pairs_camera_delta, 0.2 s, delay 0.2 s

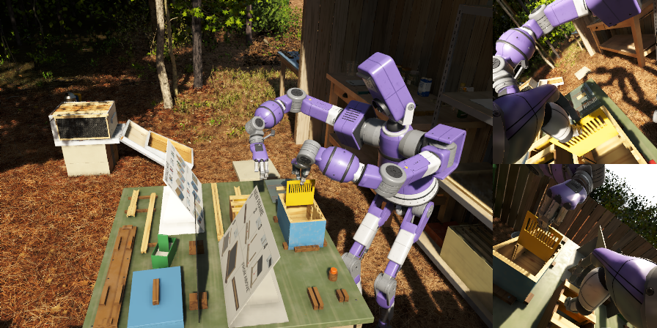R 69 49 1663, 1 95 32, 14 31 -94, 29, tips 15 24 124, 23 69 125, 6 69 125, -10 40 67. L 224 70 1577, -1 86 52, 15 51 -85, 0, tips 15 -40 124, 23 -52 125, 6 -53 125, -10 -43 56. Base. Camera 988, 1 -90 -44

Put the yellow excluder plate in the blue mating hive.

R: position x=+0 y=+0 z=+0 grip=+1 thumb thumb_x=+0 thumb_y=+0 thumb_z=+0 index index_x=+0 index_y=+0 index_z=+0 middle middle_x=+0 middle_y=+0 middle_z=+0 ring ring_x=+0 ring_y=+0 ring_z=+0 | L: position x=+0 y=+9 z=+4 rotation rx=+0.0 ry=+0.0 rz=+0.0 thumb thumb_x=+1 thumb_y=-15 thumb_z=-5 index index_x=-2 index_y=+9 index_z=-4 middle middle_x=-1 middle_y=+7 middle_z=-4 ring ring_x=+0 ring_y=+1 ring_z=+1 | base forward=+0 left=+0 turn_left=+0.0
